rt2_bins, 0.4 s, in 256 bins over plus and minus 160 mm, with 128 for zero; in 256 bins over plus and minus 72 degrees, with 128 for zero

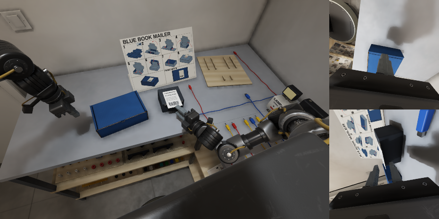R 500 -254 82, 96 22 -18, -17 -4 -98, 30. L 593 180 160, 5 -14 -99, 100 7 4, 0. Base. Camera 119 -28 670, 56 -22 -80, -37 -93 0

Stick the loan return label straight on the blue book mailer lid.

0 152 125 126 128 126 128 185 141 129 129 128 128 128 255 128 128 128
